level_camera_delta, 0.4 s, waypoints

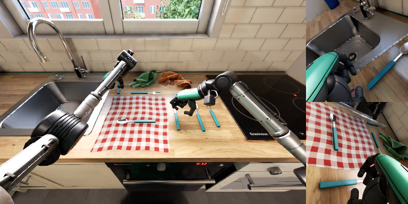R 126 394 349, -5 100 -5, -84 -1 55, 14, tips 18 26 106, 17 68 107, 6 43 74, -10 40 66, -21 39 60. L -209 389 526, -1 98 17, 99 4 -13, 14, tips 17 -26 106, 18 -67 107, 6 -43 74, -9 -41 66, -22 -39 60. Base. Head 0 39. Camera 590, 0 69 73, 100 0 0

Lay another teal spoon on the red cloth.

R572505504506447497500t500500500i500500500m500500500r500500500l500500499 L500500500500500500501t500500500i500500500m500500500r500500500l500500500 E501500
